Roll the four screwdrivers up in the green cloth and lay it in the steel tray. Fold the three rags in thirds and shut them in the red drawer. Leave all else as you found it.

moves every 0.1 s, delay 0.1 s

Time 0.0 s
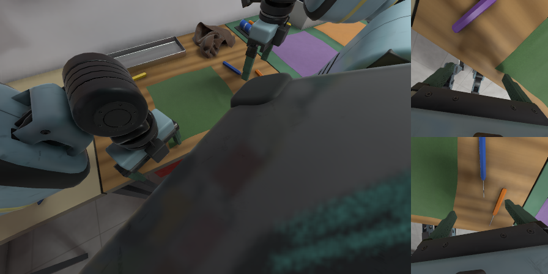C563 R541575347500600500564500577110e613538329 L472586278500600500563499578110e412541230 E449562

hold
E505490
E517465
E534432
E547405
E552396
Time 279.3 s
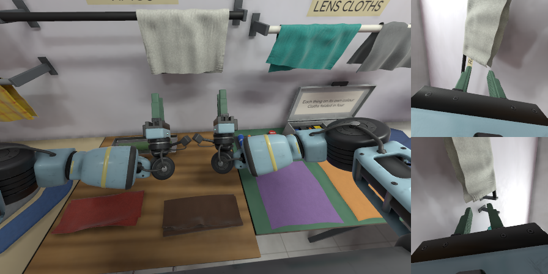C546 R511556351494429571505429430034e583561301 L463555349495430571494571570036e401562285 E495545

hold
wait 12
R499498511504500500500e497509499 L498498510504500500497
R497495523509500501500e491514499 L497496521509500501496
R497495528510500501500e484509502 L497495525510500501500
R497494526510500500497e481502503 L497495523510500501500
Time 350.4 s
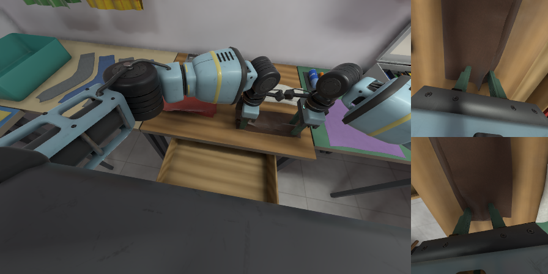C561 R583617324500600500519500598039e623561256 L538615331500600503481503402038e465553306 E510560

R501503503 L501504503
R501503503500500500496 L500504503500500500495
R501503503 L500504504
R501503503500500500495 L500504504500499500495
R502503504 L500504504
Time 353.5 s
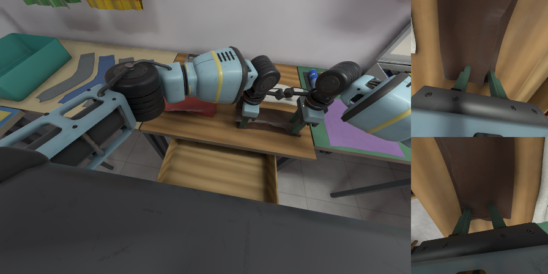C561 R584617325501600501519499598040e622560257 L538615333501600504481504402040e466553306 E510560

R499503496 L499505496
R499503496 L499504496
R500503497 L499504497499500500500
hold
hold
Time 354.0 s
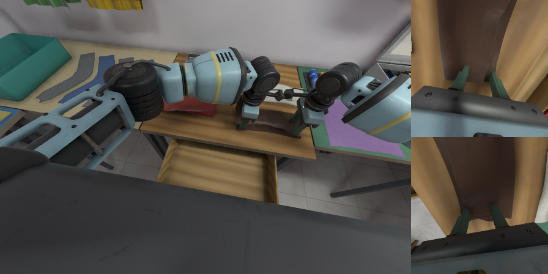C561 R583617324501600500519500598046e622560256 L538615331501600503481503402046e465554306 E510560

R500499499 L499500500
R500495499 L499496500
R500492499 L500494500
R500492499501500501503 L500493499500500500503
R500494497 L500494497
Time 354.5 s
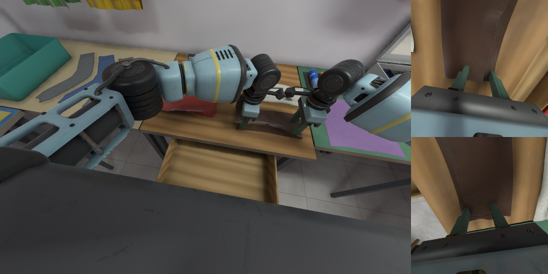C561 R583614323500600500519500598046e623559256 L538613331501600502481502402046e464553306 E510560

R499496493501500500508 L499496495501500500512
R498498487502500499500 L498498491
R497499483503500499500 L497499489501500500500
R497499488 L498499492
R499500496
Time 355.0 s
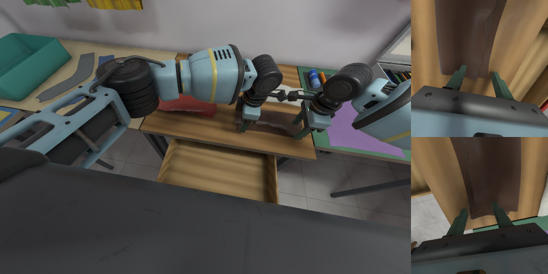C561 R582613318501600504519496598056e626559252 L537612327501600504481504402058e462552307 E510560

R500501500500500500500
hold
hold
hold
L501500500
L502500500
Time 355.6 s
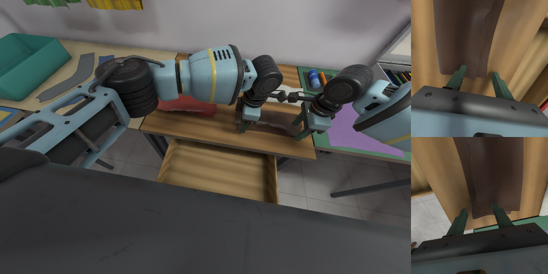C561 R582613317501600504519496598056e627559251 L537612327501600504481504402058e462552308 E510560

hold
hold
hold
R500502500 L500503501
R500505500501500500500 L500506501501500500500
R500507500 L500507501e500500500
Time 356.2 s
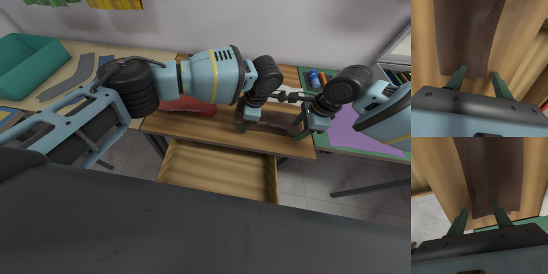C561 R582613317501600504519496598056e626559251 L537612327501600504481504402058e462552307 E510560

R501506500 L500506501
R500504500
L500502501
hold
R500500500 L500500500
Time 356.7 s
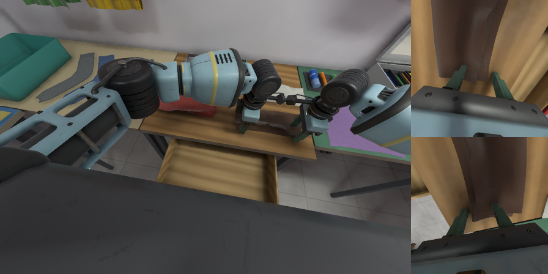C561 R582615317501600505519495598056e626560250 L537614327501600505481505402058e462553307 E510560

hold
R500502500 L500501500
R500504500 L500504500
R500506500 L500505500
R500505500 L500504500
L500503500
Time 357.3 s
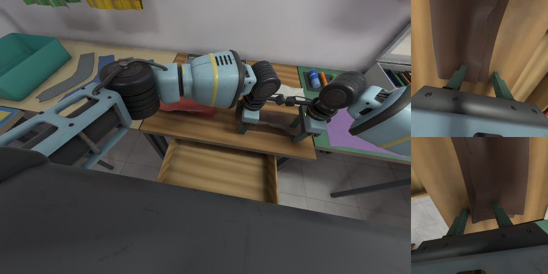C561 R582617317501600505519495598056e626561250 L538615327501600505481505402058e463553307 E510560

L500503500500500500500
R500503500500500500500
hold
R501503500500500500495 L500503500500500500495
R501503501 L500503501
R501502503500500500495 L501503503500500500493
R501503504 L501503504
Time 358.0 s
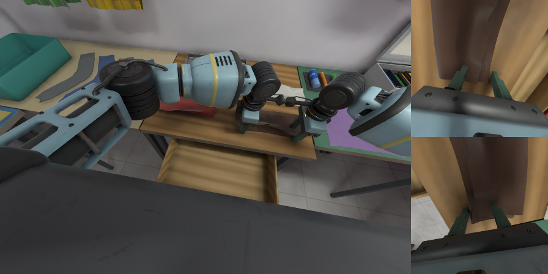C561 R582617318501600506519494598047e626561250 L538615328501600506481506402048e463553307 E510560

R501503503500500500494 L501503503500500500494
R501502503501500499500 L500503503501500500500
R501503503501500499495 L500503503501500500495
R501503504 L500503504
R501503504500500500495 L500503504500500500495
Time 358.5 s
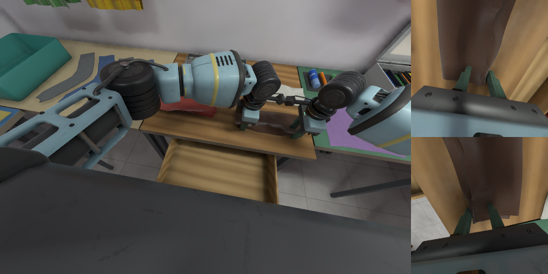C561 R582617319502600507519493598036e626561251 L538615329501600507481507402037e463553307 E510560

R501503505501500500500 L500503504
R501503504501500500495e501497500 L500503504501500500495
R501503503502500500500 L500503504
R501503503501500500495 L500503504501500500495
R501503503501500500500 L500503504502499500500
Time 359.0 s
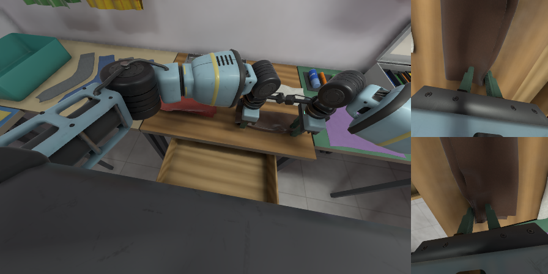C561 R583617321502600509519491598027e626560251 L538615330502600508481509402027e463553307 E510560

R501503503502500500494 L500504504502499500495
R501503503502500499500 L500503504502500499500
R502503503502500499495 L500503504502500499494
R502503504 L500504504502500500500
R502503504501501500493 L499504504501500500494
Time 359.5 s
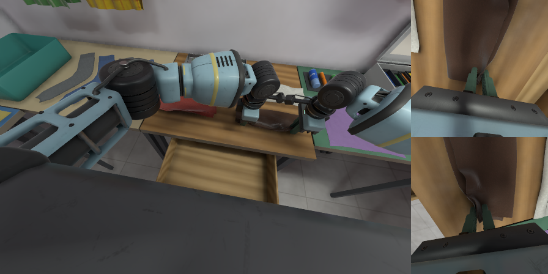C561 R583617322503599513518487597014e626560251 L539615332503599512481513403013e463553307 E510560

R502503504501501500493 L500504505501500500494
R502504504 L499505506
L499505504
hold
hold
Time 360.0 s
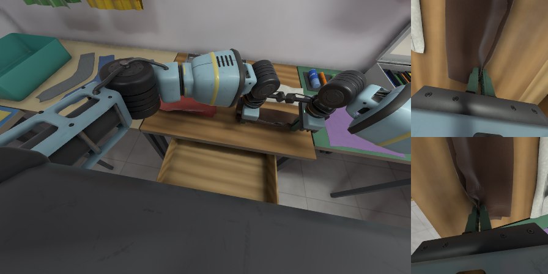C561 R583617324503599514519486597005e626560251 L539615334503599514481515403007e463553307 E510560

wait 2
R501497504501500499500 L499499505501500501500
R502491507502500499500 L500493508502500500500
R502485508503500499500 L500489508502500500500
R501483507503500500500 L500485506503500500500
R501482505503500500500 L500483504503500500495
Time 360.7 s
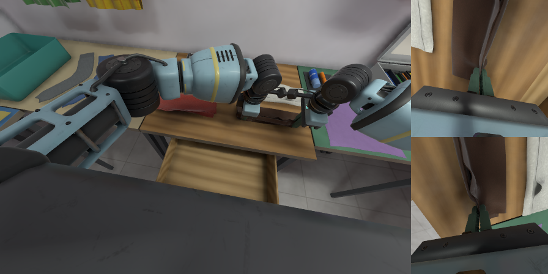C561 R584612326504598517519482597005e626559251 L539611336503599517481517403004e463551307 E510560

R501483503503500499500 L500483503503500499500e499487503
R499482501503500499500 L500482502503500499500
R497480501503500499500 L498480501503499499500
R496479501503500499500 L496479501503500500500
R494479501503500500500 L494480501504500500500
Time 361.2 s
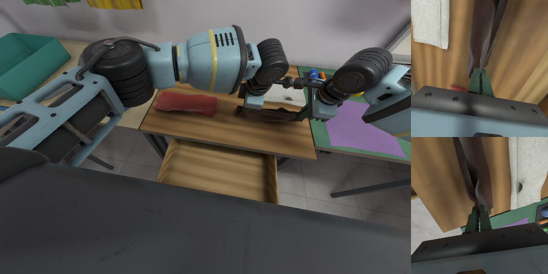C561 R583602327505597523519477595005e627556252 L539601337505597522482523404003e461545308 E510560

R493482501503500500500 L493482501
R493487501503500499500 L493486501503500499500
R495492501 L495492501
R498497501
hold
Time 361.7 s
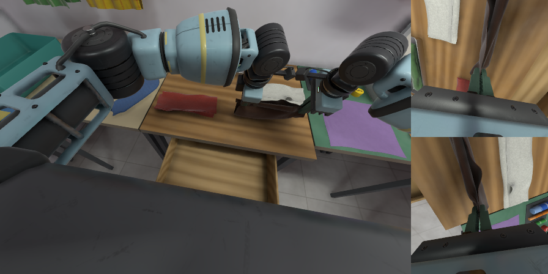C561 R580594328506596527518472594005e627553253 L536594337506596527482528406003e457540310 E510560

hold
hold
hold
R498500499 L498500499
R488496493501500500500e500496501 L488496494501500500500
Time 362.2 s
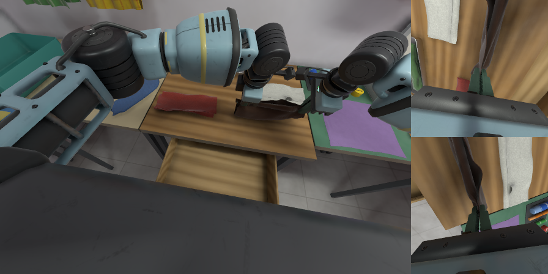C561 R580594328506596527518472594005e626553253 L536594337505596527482528406003e457540310 E510560

R477493487502500500500 L477492488502500500500
R472491484503500499500 L471491484503500500500
R472493484503500499500 L471493483503500499500e469492504
R474494484503500499500 L473494483503500499500
R474496483503500500500 L474495483502500500500
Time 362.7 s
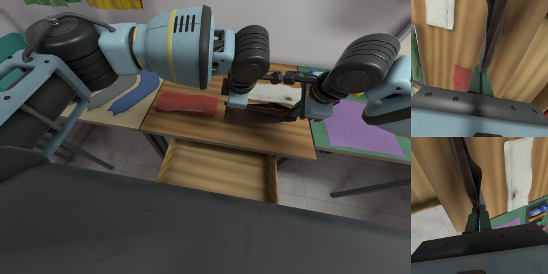C561 R568591321506595531518468593005e625552255 L523590330507595532482532407003e444538312 E510560

R474497482503500500500 L474497482502500500500
R475498482503500499500 L475498482503500500500
R474500480503500499500 L474499480503500500500
R474501478503500499500 L474501478503500500500
R473502477503500499500 L473502476504500500500
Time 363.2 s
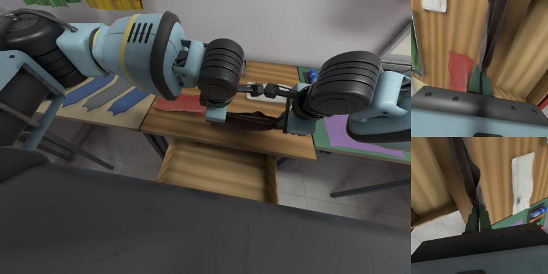C561 R554590310507593537518462591005e621554259 L509589320507593537482537409003e430536313 E510560

R473503476503500499500e487497515 L473503475504500499500
R474504476504500499500e487491515 L475503476503500499500e481498498
R477504478504500499500e485489516 L477504477504500500500
R481506482504500499500e486488515 L482505481504500500500
R486507487505500499500e488488512 L486507486505499499500
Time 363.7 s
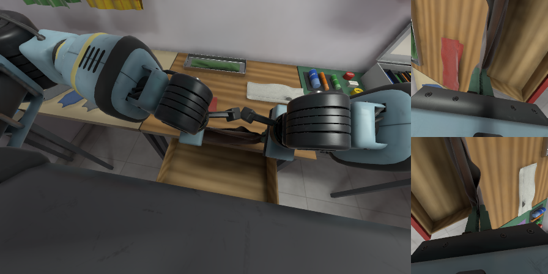C561 R540592297509589544517455588005e613550269 L495591307509589544483545412003e419536311 E510560

R490511492506499499500e492493508 L490511491506499499500
R493518494506499499500e492502506 L494518493507500499500
R496526496507500499500 L496525495507501499500
R496530497508500498500 L496529497508500498500
R498531497508500498500 L497531497508500498500
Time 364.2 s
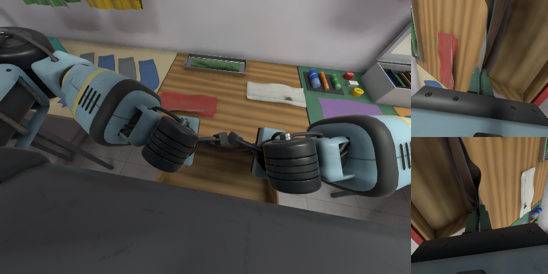C561 R536601294510584554516445582005e609551272 L491600304510584553484554418003e419541311 E510560

R499529498507500498500 L498530498508500499500
R500526501507500499500 L500526501507500499500
R501524504506500499500 L501523503506500499500e506513500
R502522506505500499500 L501521506506500499500
R502520508505500499500e497508499 L501520508505500499500
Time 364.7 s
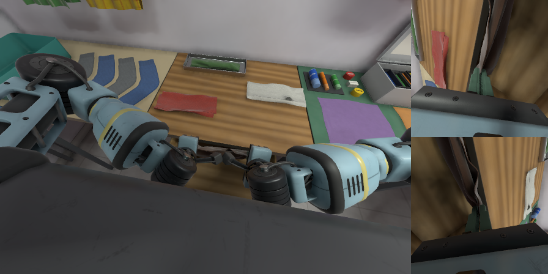C561 R536616294512576564515435575005e606562271 L491615304512576564486565425003e422553311 E510560

R502519509505500499500 L501519509504500499500
R502518509504500499500 L501518509504500499500
R502516507503500499500 L501515507503501500500
R501513505e501511495 L501513505502501500500
R501511502 L501511502
